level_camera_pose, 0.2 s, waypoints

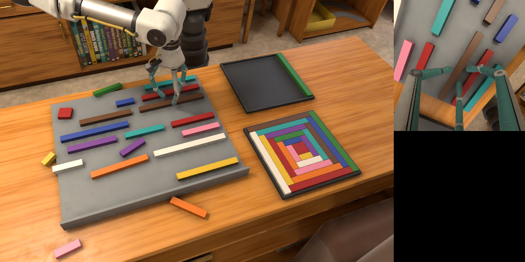R -56 738 737, 0 100 1, -33 -1 94, 40, tips 0 -26 200, 23 13 199, -23 13 200. Base. Camera 776, 3 78 63, 100 -4 0
R486684434500600501467499594040t500500500i500500500m500500500 B500500500

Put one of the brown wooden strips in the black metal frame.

R486688434500600500467500594040
